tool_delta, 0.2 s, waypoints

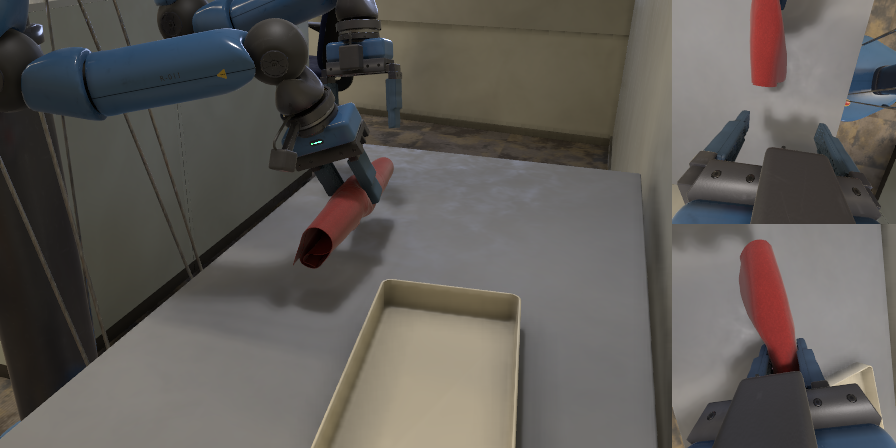R 27 333 838, 44 88 20, 87 -36 -34, 36. L 39 288 1032, 4 96 -27, -91 15 38, 94. Base. Camera 428, 0 41 91, 100 1 0

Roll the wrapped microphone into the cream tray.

R449534493505500500490 L489504490506497502500 B500500500
